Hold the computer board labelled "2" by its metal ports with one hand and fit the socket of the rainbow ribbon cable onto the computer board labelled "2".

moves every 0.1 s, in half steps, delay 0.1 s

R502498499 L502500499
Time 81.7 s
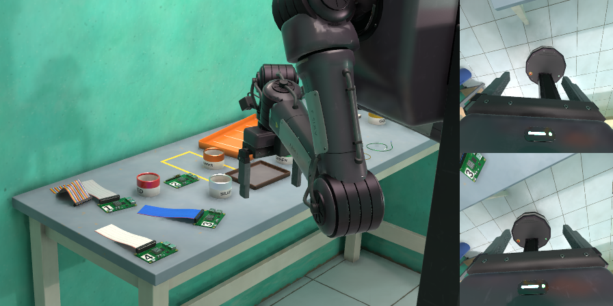C522 R556671656500600500586500552110e623631597 L524658590500600500586500552110e546623505

B502499501
B506495504
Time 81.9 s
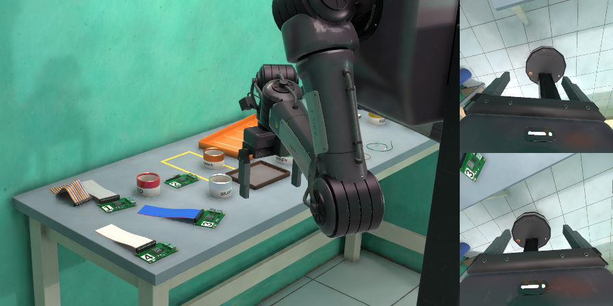C522 R556671656500600500586500552110e623631597 L524658590500600500586500552110e546623505

L502498499 B513491507
B520486511
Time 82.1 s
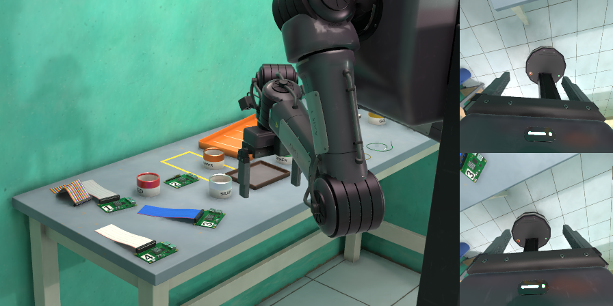C522 R555671658500600500585500553110e623631601 L524658592500600501585499553110e547624508

B526482514
B532478517
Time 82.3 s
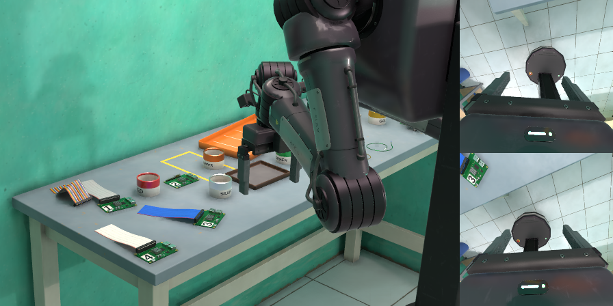C522 R553671664500600500584500554110e622631608 L523658597500600500584499555110e549624514

B537474520
B542471523
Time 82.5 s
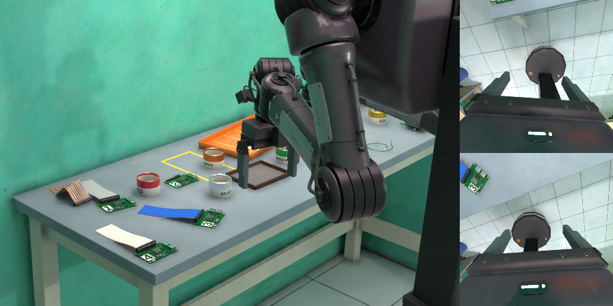C522 R551671673500600500582500557110e621631619 L522658605500600500582500557110e550624523

R502500499 B546468525
B550466527
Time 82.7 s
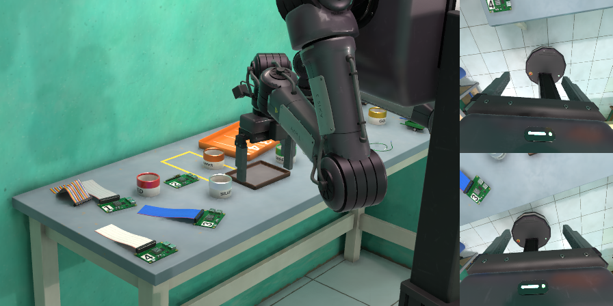C522 R547671684500600500580500560110e619631632 L521658615500600500580500560110e552624533

B553464529
B555462531
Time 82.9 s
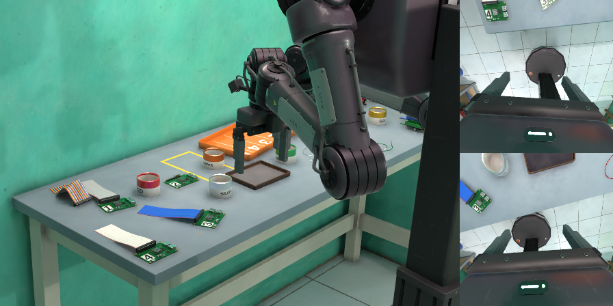C522 R542671696500600500577500563110e616631648 L519658626500600500577500564110e554624546

B557461531
B558461532
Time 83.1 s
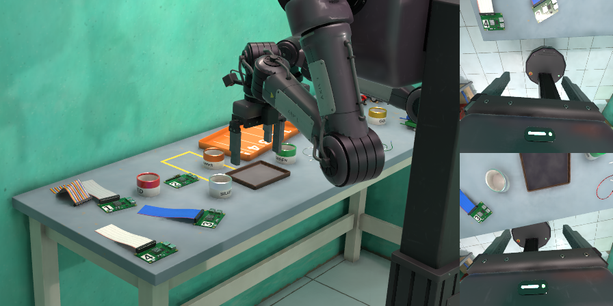C522 R536671709500600500574500567110e613631664 L517658638500600500574500567110e555624559

B558461532
B557461531
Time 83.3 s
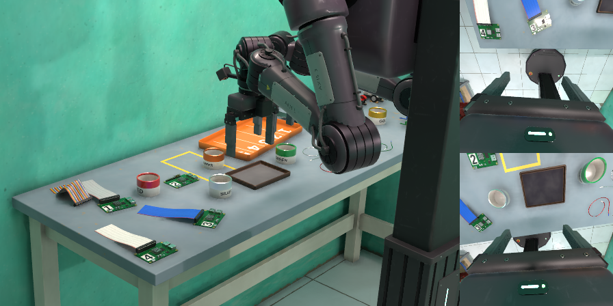C522 R529671721500600500571500571110e608631680 L513658650500600500571500571110e556623573

B556461530
B554463530
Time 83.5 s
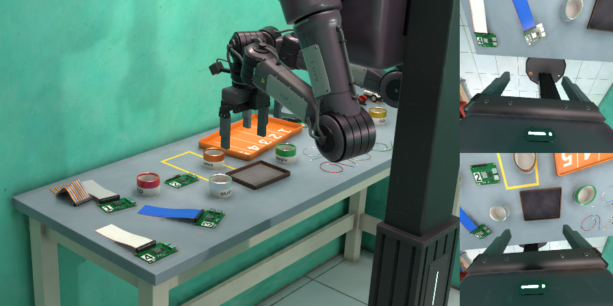C522 R522671733500600500567500574110e603631696 L510658661500600500567500574110e556623586

B551465528
B548467526
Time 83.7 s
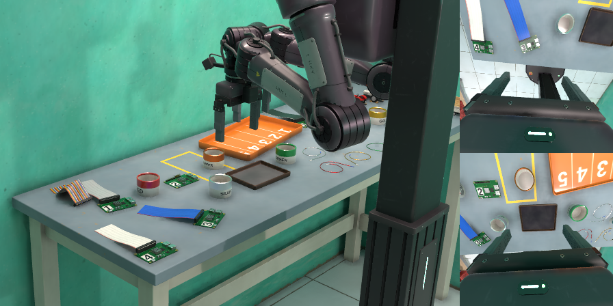C522 R515671744500600500564500577110e597631710 L506658672500600500564500577110e555623598

B544470524
B539474521
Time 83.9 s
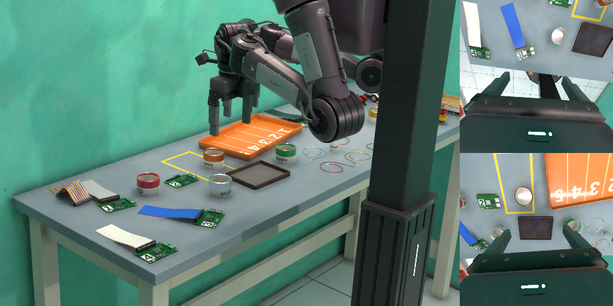C522 R508671753500600500561500579110e592631723 L502658681500600500561500579110e554623609

B533477518
B528480516
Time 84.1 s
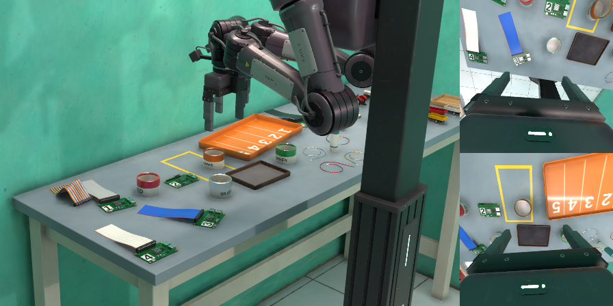C522 R503671760500600500559500581110e588631732 L499658687500600500559500581110e553623617

B522485512
B515489508
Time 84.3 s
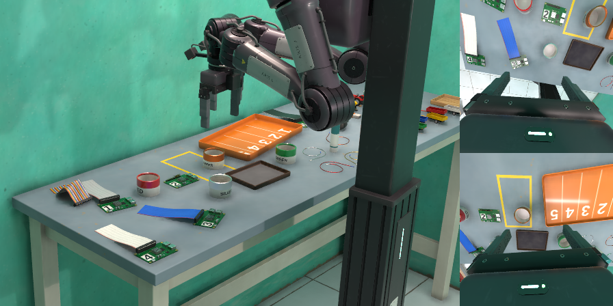C522 R499671765500600500557500582110e585631738 L497658692500600500557500582110e552623622

B509494505
hold
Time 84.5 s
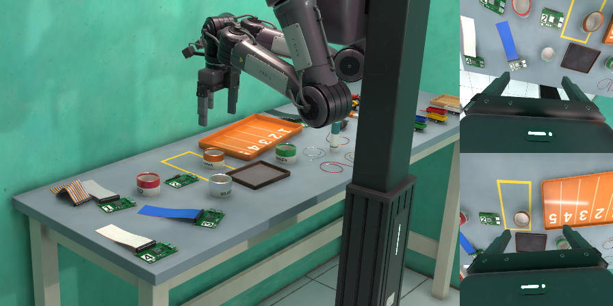C522 R498671767500600500556500583110e583631741 L496658694500600500556500583110e552623625

hold
L500500496
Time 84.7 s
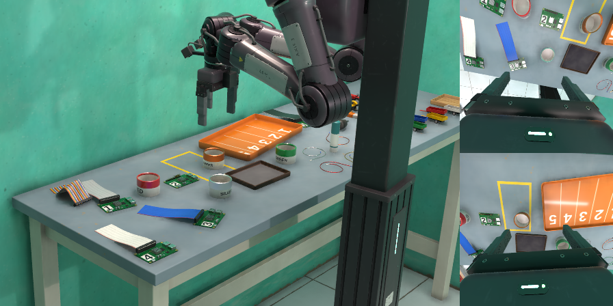C522 R498671766500600500556500583110e583631741 L496658693500600500556500583110e552623625

hold
hold
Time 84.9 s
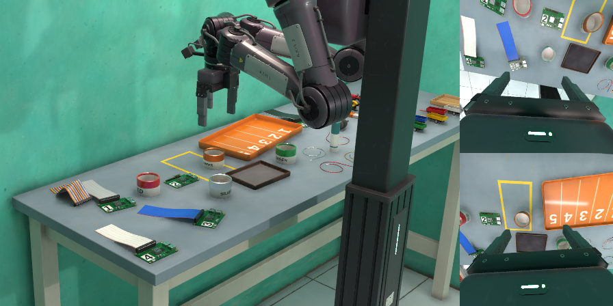C522 R498671766500600500556500583110e583631741 L496658692500600500556500583110e551623625

L489504501501500502462
L476508496503500505500
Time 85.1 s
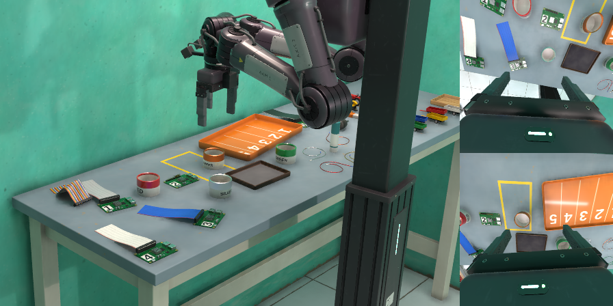C522 R497671766500600500556500583110e583631741 L494658693500600501556500583110e551624625

L456514492507502510500
L435520489509502514500
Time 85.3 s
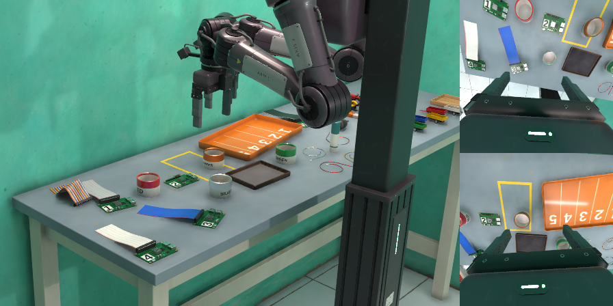C522 R497671766500600500556500583110e583631741 L490660692496600503557500582096e551624626

L416526487510502517500
L403530487513504518500
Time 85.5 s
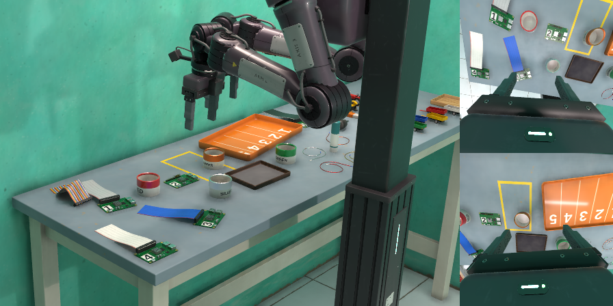C522 R498671766500600500556500583110e583631741 L480663691491599507557500582072e551624628

L398530487514504520500
L400528486514502520500
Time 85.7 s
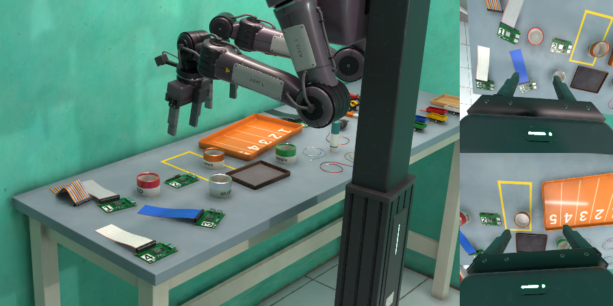C522 R497671766500600500556500583110e583631741 L469666690484598512559499581072e552625633

L400528486512502521500
L400530486512502521500
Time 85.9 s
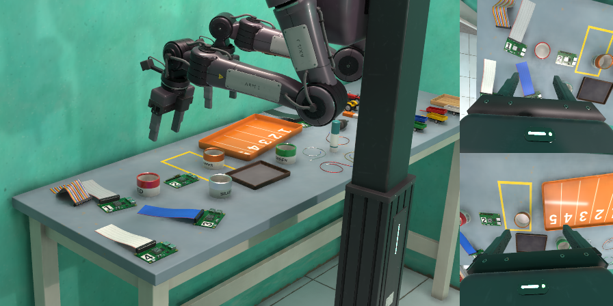C522 R497671766500600500556500583110e583631741 L458670689478596517559499580072e551627640

L397528485514504520500e464516555
L502498499500500500500e498500501
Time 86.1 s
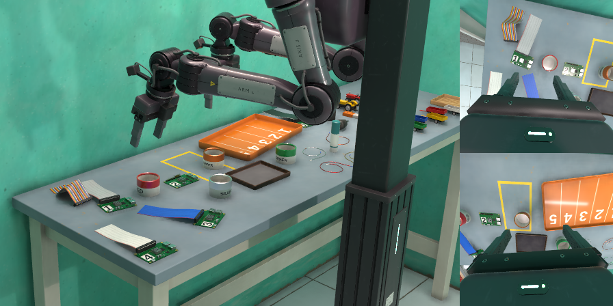C522 R497671766500600500556500583110e583631741 L447673687471593522561500580072e547628646

Le516494473
hold
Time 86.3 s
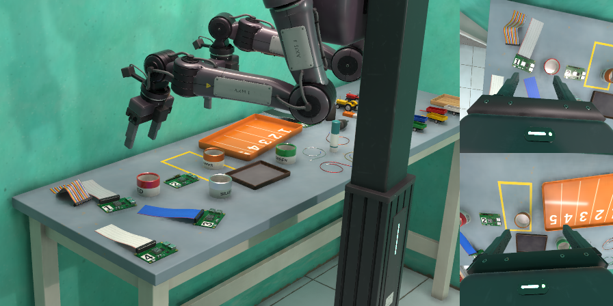C522 R497671766500600500556500583110e583631741 L452672688475595520560499580072e550627643

hold
hold
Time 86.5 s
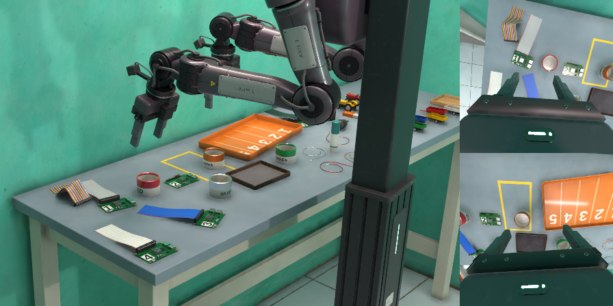C522 R498671766500600500556500583110e583631741 L453671688474595520560500580072e550627643

L498502501
L490504498
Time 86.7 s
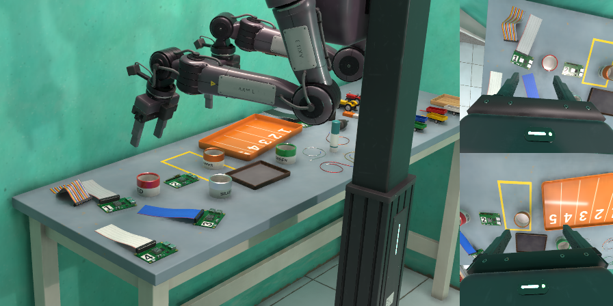C522 R497671766500600500556500583110e583631741 L452672688474595519560500580072e549628643

L479508497501500502500
L458516496504500505500
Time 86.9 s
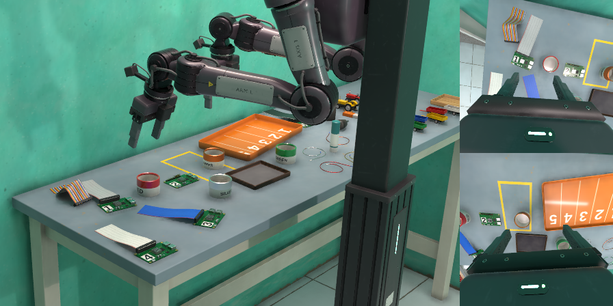C522 R497671766500600500556500583110e583631741 L450673687474595520560500580072e548628644

L437524494505500506500
L421532491503500507500
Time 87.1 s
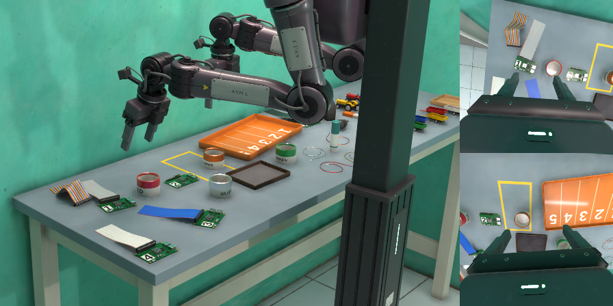C522 R498671766500600500556500583110e583631741 L443676687472594522560499580072e544629649

L408536488504502509500
L405538488506502508500
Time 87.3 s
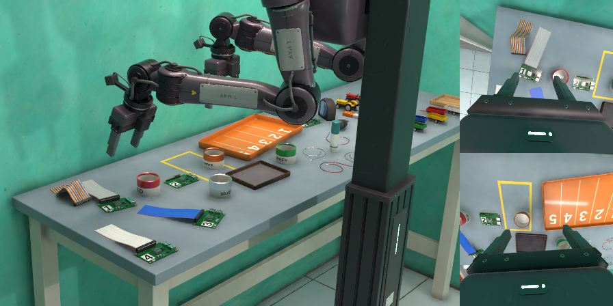C522 R497671766500600500556500583110e583631741 L433680686470592523560500580072e537631652

L409538490507500510500
L423542492509500514500
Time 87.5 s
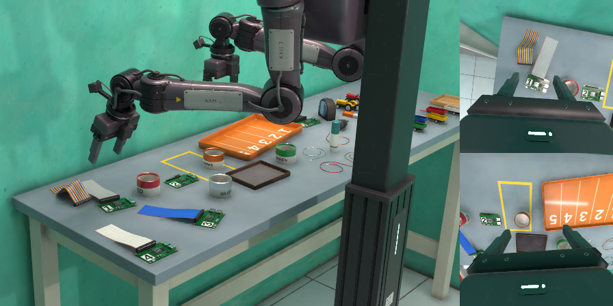C522 R497671766500600500556500583110e583631741 L425683686468591525561499579072e532631653

L439548494510502517500
L461552497514502520500
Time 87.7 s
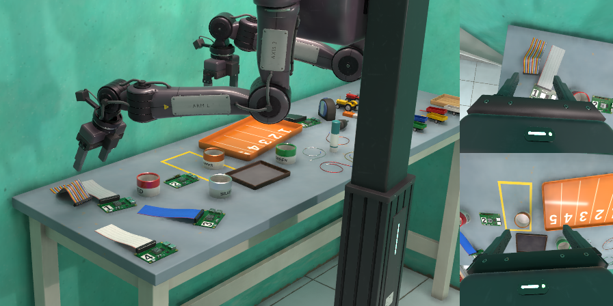C522 R497671766500600500556500583110e583631741 L415690685462588530561500579072e524631653

L479552499514500520500
L494540501510500517500
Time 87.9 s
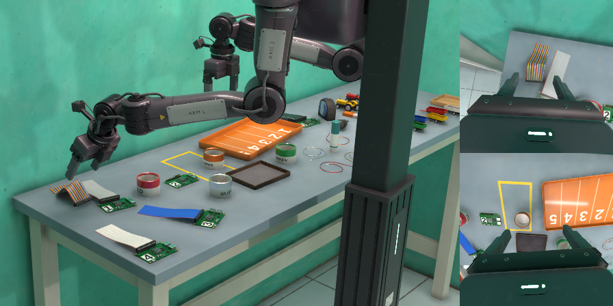C522 R497671766500600500556500583110e583631741 L412696685456583535562499579072e523631653

L500524500508500512500
L502510499
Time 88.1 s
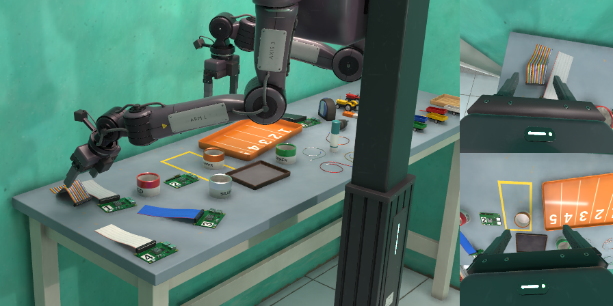C522 R497671766500600500556500583110e583631741 L412699685453580538562500579072e523631652

L502502499501500502500
hold
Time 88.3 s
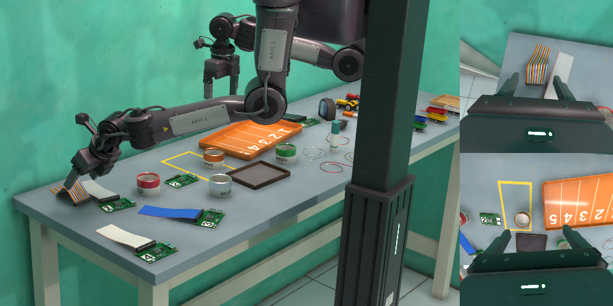C522 R497671766500600500556500583110e583631741 L412700685452579538562500579072e523631652

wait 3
L504498500
L506496499
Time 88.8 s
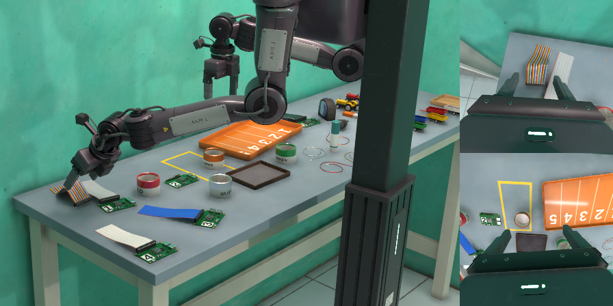C522 R497671766500600500556500583110e583631741 L412700685452579538562500579072e523631652

hold
hold
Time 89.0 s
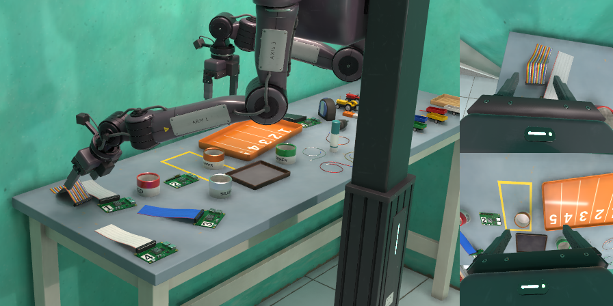C522 R497671766500600500556500583110e583631741 L412699685452579538562500579072e524631652

hold
L502506499500500500489
L502514499496500497500
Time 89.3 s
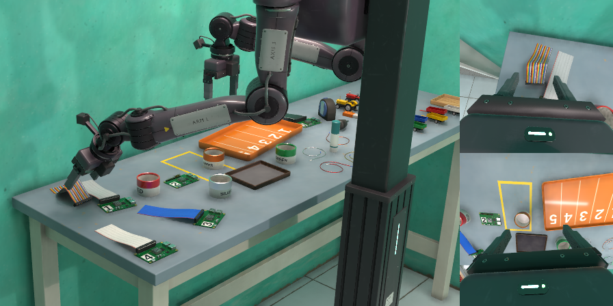C522 R497671766500600500556500583110e583631741 L412700685452579538562500579072e523631652

L502524499495500494500
L500530500495498494500
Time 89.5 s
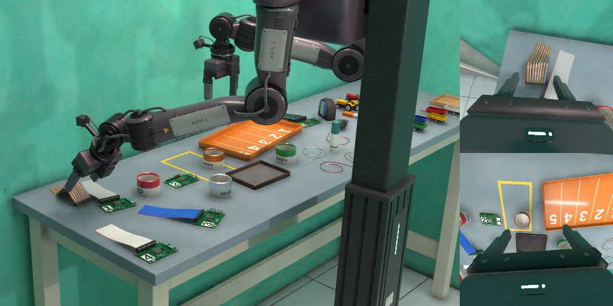C522 R497671766500600500556500583110e583631741 L412702685453581536562500579072e522631652

L503530501495498494500
L502526499496500495500
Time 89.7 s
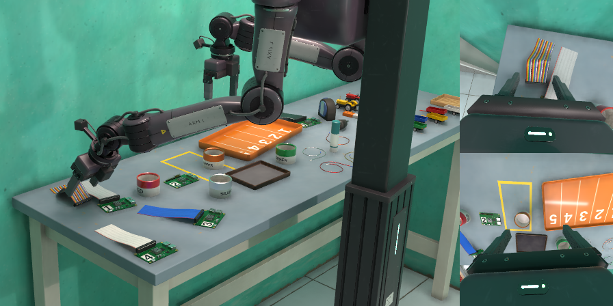C522 R497671766500600500556500583110e583631741 L412706685455582535561500579061e520631652

L502522499
L503518501
